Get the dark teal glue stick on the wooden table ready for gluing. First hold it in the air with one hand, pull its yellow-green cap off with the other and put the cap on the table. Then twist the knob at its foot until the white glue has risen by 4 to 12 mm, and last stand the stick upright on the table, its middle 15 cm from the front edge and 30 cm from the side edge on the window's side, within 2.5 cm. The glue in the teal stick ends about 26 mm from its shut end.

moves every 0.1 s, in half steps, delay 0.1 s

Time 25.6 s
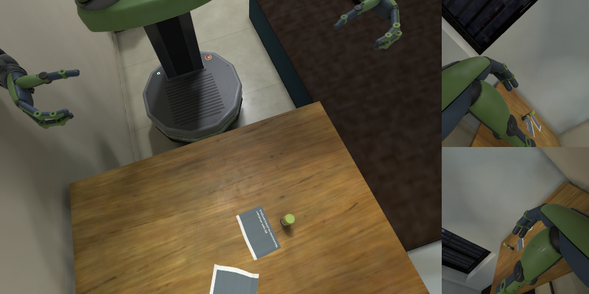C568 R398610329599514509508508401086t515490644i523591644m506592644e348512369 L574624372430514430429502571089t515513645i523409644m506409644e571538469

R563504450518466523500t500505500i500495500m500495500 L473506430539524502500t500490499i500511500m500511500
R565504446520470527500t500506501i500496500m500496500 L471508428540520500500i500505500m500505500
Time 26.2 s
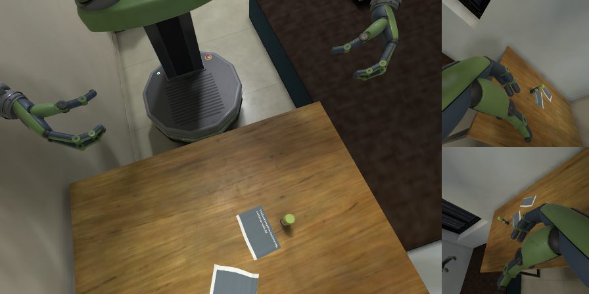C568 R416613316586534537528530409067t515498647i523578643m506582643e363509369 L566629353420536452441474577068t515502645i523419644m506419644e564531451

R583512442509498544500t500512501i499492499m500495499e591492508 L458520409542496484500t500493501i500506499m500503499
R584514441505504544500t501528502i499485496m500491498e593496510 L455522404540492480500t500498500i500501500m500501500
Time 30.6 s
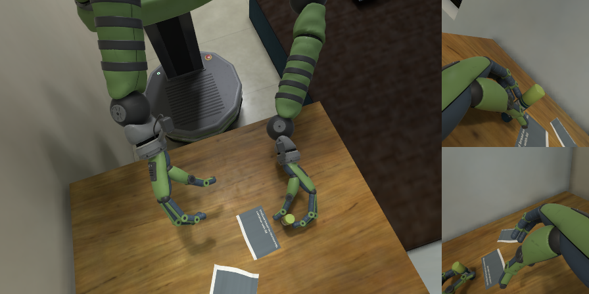C568 R475637273568571479471500404070t515498645i523583644m506583644e442540384 L525670263459534415410500544035t515482647i523433643m506431644e546618408

Lt500497500i500505500m500505500
Lt500496500i500505500m500505500
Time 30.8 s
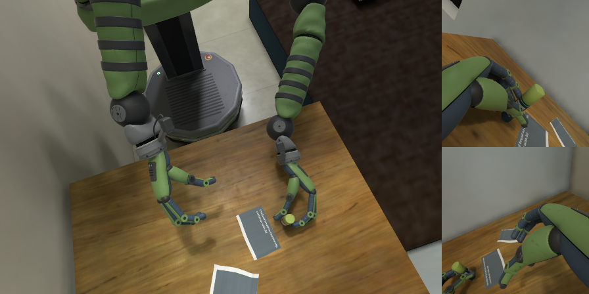C568 R475637273568571479471500404070t515498645i523583644m506583644e442540384 L525671263459534415410500544031t515481647i523436644m506434644e546618408

Lt500495500i500504500m500505500
Li499500500m500505500
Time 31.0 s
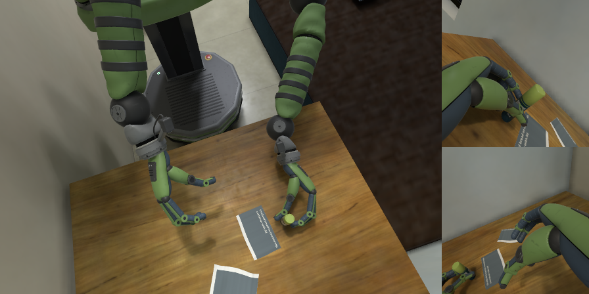C568 R475637273568571479471500404070t515498645i523583644m506583644e442540384 L526671263459534415410500544026t515479647i523438644m506437644e546618408

Lt500499500i500501500m500501500
Lt500489500i499508497m500503498
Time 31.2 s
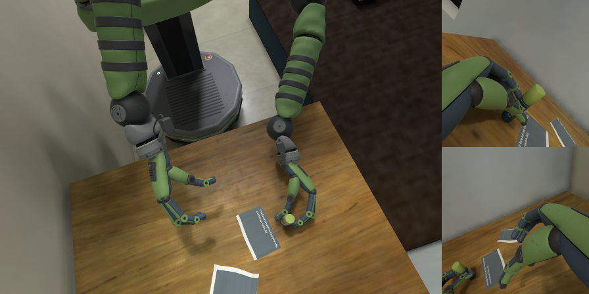C568 R475637273568571479471500404070t515498645i523583644m506583644e442540384 L526671263459534415410500544025t515478647i523438644m506438644e546618408

Lt501476499i498516494m500507496
Lt502467497i497519492m500510495
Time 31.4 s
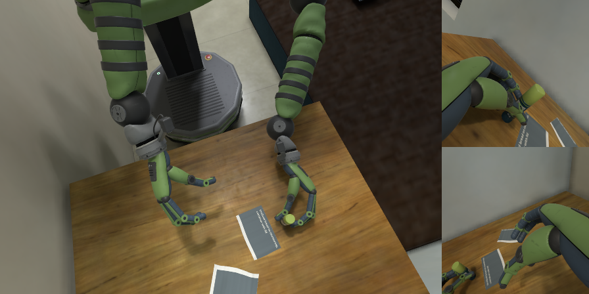C568 R475637273568571479471500404070t515498645i523583644m506583644e442540384 L526671263459534415410500544023t515477647i523439644m506439644e546618408

hold
Lt503468497i497521492m500512496
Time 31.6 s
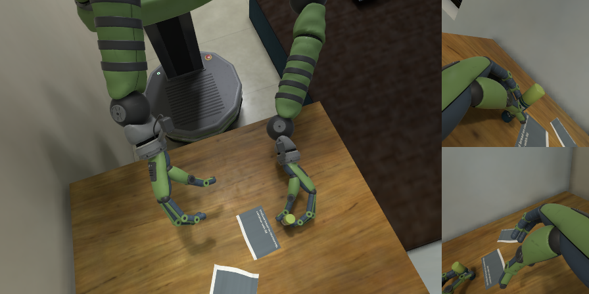C568 R475637273568571479471500404070t515498645i523583644m506583644e442540384 L525671263459534415410500544021t514475647i522439644m506439643e546618408

hold
Li498522491m499513495
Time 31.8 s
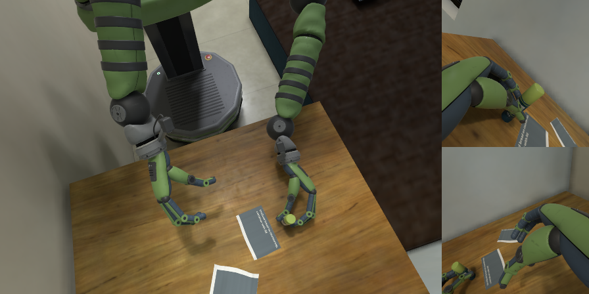C568 R475637273568571479471500404070t515498645i523583644m506583644e442540384 L526671264459534415410500544020t514474647i522439644m506438644e546618408

hold
R500496503t500503501i500497500m500497500 L497492500
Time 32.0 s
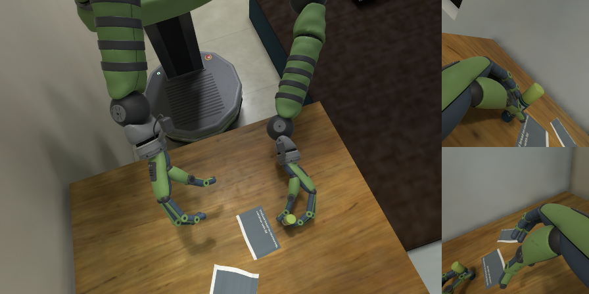C568 R475637273568571479471500404070t515498645i523583644m506583644e442540384 L526671264459534415410500544020t514474647i523439644m506438644e546618408

R510490513500496497500t500508501i500492500m500491500 L495468504e510488503
R524480525499492494500t500504501i500497500m500497500 L493438510
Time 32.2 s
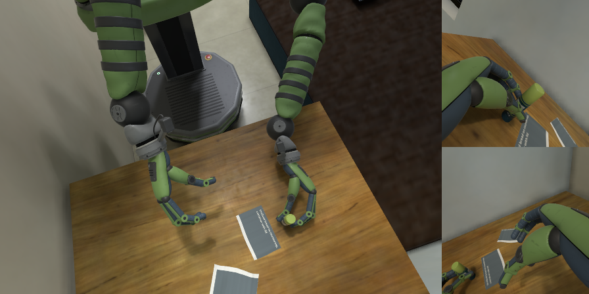C568 R475637273568571479471500404067t515500645i523581644m506581644e442540384 L526670263459534415410500544020t514474647i524439644m506438644e547617408

R539470542498486493500t500511502i500493499m500496499 L482414531500502500500
R549462552499484492500t500502500i500498500m500497500 L469404552500506500500
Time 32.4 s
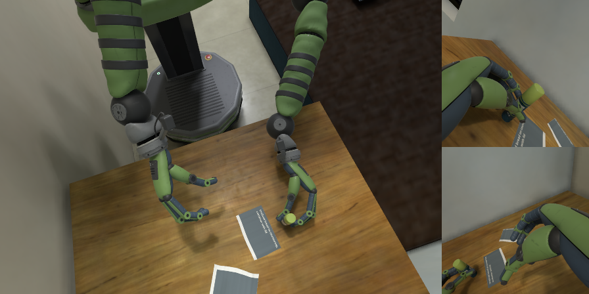C568 R478635275570569481473500404059t515504646i523578644m506578644e442538386 L525665264459534415410500544020t514474647i524439644m506438644e550613409

R555458556497482490500t500503500i500495500m500495500 L452416577500508500500
R556458555498480489500t500499499i500499500m500499500 L444432591500510500500
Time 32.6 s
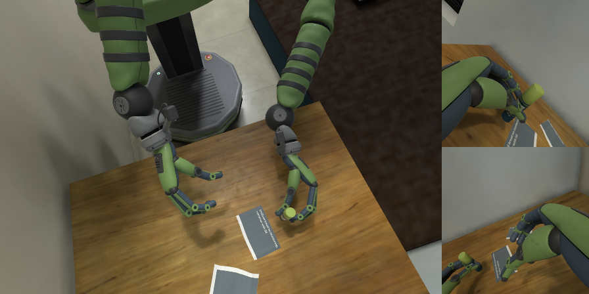C568 R483632280572568484478500402052t515507646i523575644m506575644e442535389 L522656269458534416411500545020t514474647i524439644m506438644e556607413

R552464551497482490500t501519502i499488498m500495499 L441446596500510500500e549470554
R545468544499484492500t500502500i500498500m500498500 L443454592500510500500e543474552
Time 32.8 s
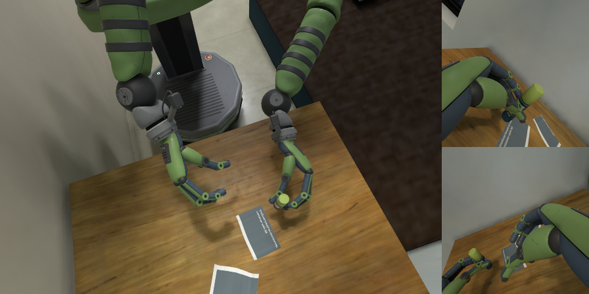C568 R488628285575565488484500401050t515508646i523573643m506574644e443533391 L517651277456534417412500547020t514474647i524439644m506438644e561603418

R537474538500488493500t500508501i500495500m500496500 L451462578500510500500
R527478528499490494500t500493499i501504501m500500501 L462472561
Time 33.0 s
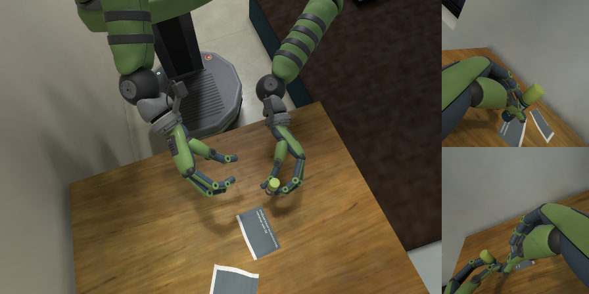C568 R492625289577563491489500401039t515515647i522568643m506571643e443532393 L512647285453534418413500550020t514474647i524439644m506438644e564601422

R514486518t500495499 L476484535t505469497
R506492509m500501500 L488490516
